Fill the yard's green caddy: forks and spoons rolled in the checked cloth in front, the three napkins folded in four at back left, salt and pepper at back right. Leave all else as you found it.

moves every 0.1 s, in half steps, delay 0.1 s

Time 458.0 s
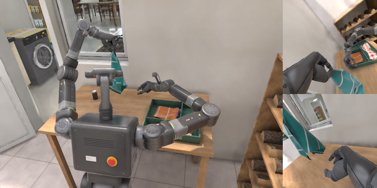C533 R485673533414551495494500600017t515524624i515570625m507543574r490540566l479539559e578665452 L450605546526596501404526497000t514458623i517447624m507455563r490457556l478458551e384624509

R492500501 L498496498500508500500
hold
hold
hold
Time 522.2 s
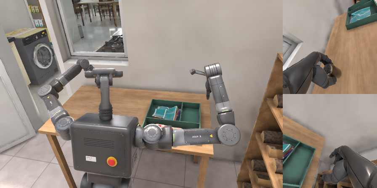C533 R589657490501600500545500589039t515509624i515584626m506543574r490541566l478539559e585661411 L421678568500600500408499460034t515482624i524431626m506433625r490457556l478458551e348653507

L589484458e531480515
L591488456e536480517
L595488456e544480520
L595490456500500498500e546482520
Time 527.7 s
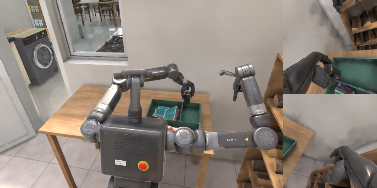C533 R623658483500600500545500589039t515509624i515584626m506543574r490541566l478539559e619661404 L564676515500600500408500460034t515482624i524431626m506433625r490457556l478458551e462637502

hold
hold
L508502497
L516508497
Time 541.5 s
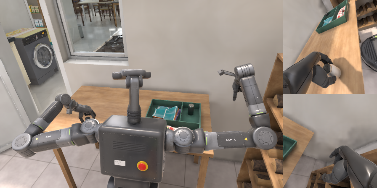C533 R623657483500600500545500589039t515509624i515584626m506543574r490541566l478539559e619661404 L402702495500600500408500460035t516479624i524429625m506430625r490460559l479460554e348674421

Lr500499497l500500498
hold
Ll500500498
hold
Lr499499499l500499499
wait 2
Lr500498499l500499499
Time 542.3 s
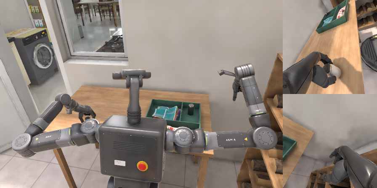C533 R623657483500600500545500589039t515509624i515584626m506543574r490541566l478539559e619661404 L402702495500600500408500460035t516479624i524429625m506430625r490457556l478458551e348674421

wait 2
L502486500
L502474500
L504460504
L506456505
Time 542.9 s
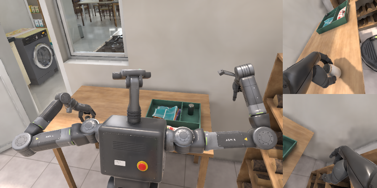C533 R623657483500600500545500589039t515509624i515584626m506543574r490541566l478539559e619661404 L403699495500600500408500460035t516479624i524429625m506430625r490457556l478458551e347674422

L513452509
L519450510
L529448514
L536450519
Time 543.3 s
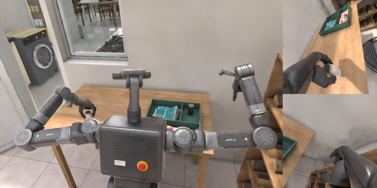C533 R623657483500600500545500589039t515509624i515584626m506543574r490541566l478539559e619661404 L405690497500600500408500460035t516479624i524429625m506430625r490457556l478458551e347672428

L546454522
L554458522
L562462521
L570464520
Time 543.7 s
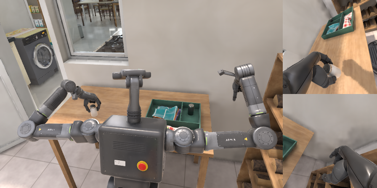C533 R623657483500600500545500589039t515509624i515584626m506543574r490541566l478539559e619661404 L416681502500600500408500460035t516479624i524429625m506430625r490457556l478458551e347667444

L576468520
L580472517
L586478515
L589480513
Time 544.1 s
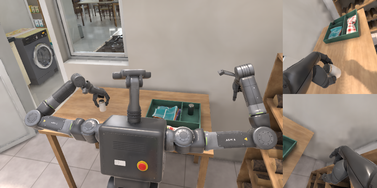C533 R623657483500600500545500589039t515509624i515584626m506543574r490541566l478539559e619661404 L429676506500600500408500460035t516479624i524429625m506430625r490457556l478458551e350664456

L593482510t503480495e539464585
L593484508e543460581
L597486506
L597490504
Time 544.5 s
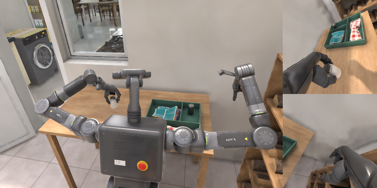C533 R623657483500600500545500589039t515509624i515584626m506543574r490541566l478539559e619661404 L450673508500600500408500460034t517479624i524429625m506430625r490457556l478458551e360655477

L600490502
L602492499
L602494497e578460568
L602494495e581460561
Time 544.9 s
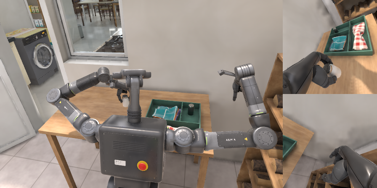C533 R623657483500600500545500589039t515509624i515584626m506543574r490541566l478539559e619661404 L470672509500600500408500460034t517479624i524429625m506430625r490457556l478458551e373649491

L602494493t500480495e587460557
L604498491e593466552
L602498491
L599500488
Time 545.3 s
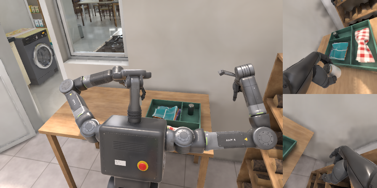C533 R623658483500600500545500589039t515509624i515584626m506543574r490541566l478539559e619662404 L487672508499600500408499460034t517479624i524429625m506430625r490457556l478458551e386643500

L599500488
L597502486e597476526
L597502486e600476520
L595502484e598480514
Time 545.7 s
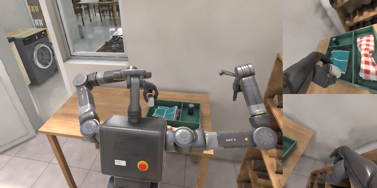C533 R623657483500600500545500589039t515509624i515584626m506543574r490541566l478539559e619661404 L507672506499600500408499460035t517479624i524429625m506430625r490457556l478458551e405638506

L593502482e595486510
L589504482e593488504
L587504483e590490500
L583504481e586494497
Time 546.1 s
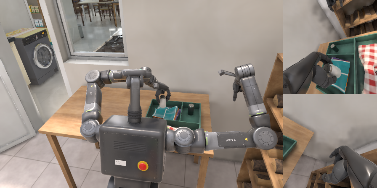C533 R623658483500600500545500589039t515509624i515584626m506543574r490541566l478539559e619662404 L525674503499600500408499460035t517479624i524429625m506430625r490457556l478458551e423634509

L581504479e586492491
L577508479
L575508482500500500500
L573508482t499480495
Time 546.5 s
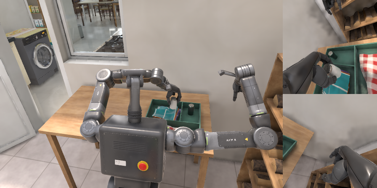C533 R623658483500600500545500589039t515509624i515584626m506543574r490541566l478539559e619661404 L541675500499600500408499460035t517479624i524429625m506430625r490457556l478458551e439633507

L565508481
L561508481
L555508481
L553512482e554502477
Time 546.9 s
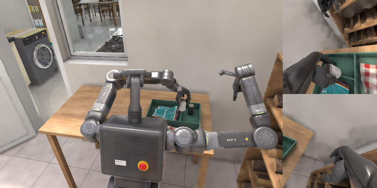C533 R623657483500600500545500589039t515509624i515584626m506543574r490541566l478539559e619661404 L556678496499600500408499460035t515479624i524429625m506430625r490457556l478458551e456635504

L545512482e546502480
L541512483
L531514485
L523520488
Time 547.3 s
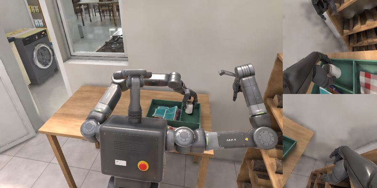C533 R623657483500600500545500589039t515509624i515584626m506543574r490541566l478539559e619661404 L563680493499600500408499460035t515479624i524429625m506430625r490457556l478458551e462635501

L511530491
L502540496t502479495
L498552498
L496560498
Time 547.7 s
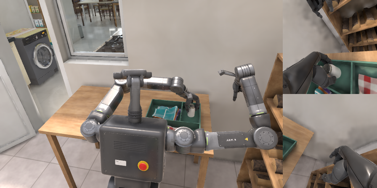C533 R623657483500600500545500589039t515509624i515584626m506543574r490541566l478539559e619661404 L566687492499600500408499460035t516479624i524429625m506430625r490457556l478458551e466638501

L498560496
L498552498
L498532498e507532507
L498520498e505532508
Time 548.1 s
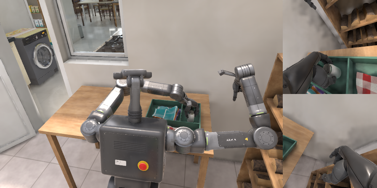C533 R623657483500600500545500589039t515509624i515584626m506543574r490541566l478539559e619661404 L566699492499600500408499460035t516479624i524429625m506430625r490457556l478458551e466645503

L498510498
L498508500
L496504498
hold
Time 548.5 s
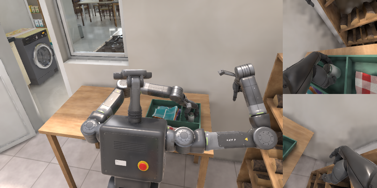C533 R623657483500600500545500589039t515509624i515584626m506543574r490541566l478539559e619661405 L566700492500600500408500460034t516479624i524429625m506430625r490457556l478458551e466648504

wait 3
Lt501489498i499506499m500505498
Lt500501500i500501500m500501500
L496504498i500499500m500499500
Lt500501500i500498500m500498500
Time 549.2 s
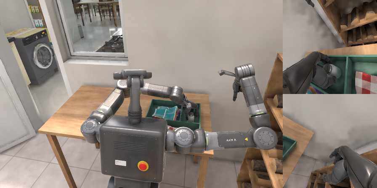C533 R623657483500600500545500589039t515509624i515584626m506543574r490541566l478539559e619662405 L566701492500600500408500460037t516482624i524428625m506429625r490457556l478458551e466648504

Lt500501500i500498500m500498500
Lt500502500i500497500m500497500
Lt500508500i500492500m500491500r500502504l500502503
Lt499507500i500491500m500490500l500501503
Lr500502507l501502506
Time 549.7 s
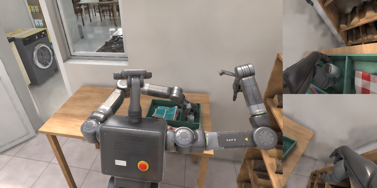C533 R623657483500600500545500589039t515509624i515584626m506543574r490541566l478539559e619662405 L566701492499600500408499460045t516484624i524424625m506425625r490457556l478458551e466648504

Lr500500504l500501503
Lr500500504l500500503
Lr500500502l500500502
Lr500500502
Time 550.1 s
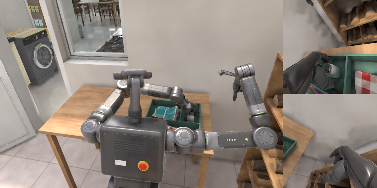C533 R623657483500600500545500589039t515509624i515584626m506543574r490541566l478539559e619662405 L566701492499600500408499460057t515489624i524417625m506417625r490459564l478460558e466648504

Lr500500502
Ll501500501
L496498498r500501501
hold
Ll500501501
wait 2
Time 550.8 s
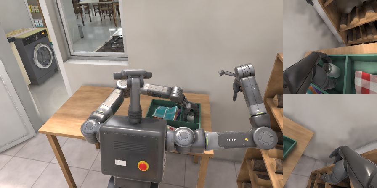C533 R623657483500600500545500589039t515509624i515584626m506543574r490541566l478539559e619662405 L565701492499600500408499460057t515489624i524417625m506417625r490460566l479461560e466648504

L498492498
L498480498
L498466498
L496452498
L498442498
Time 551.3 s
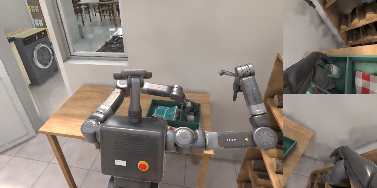C533 R623657483500600500545500589039t515509624i515584626m506543574r490541566l478539559e619662405 L565696492499600500408499460057t515489624i524417625m506417625r490460566l479461560e466646503

L498434498
L486426501t500505500i499494500m500494500e491462491
L466418505500502500500t500511500i499489500m500489500e469440493
L443420513500504500500t500516500i500485500m500484500e446442501
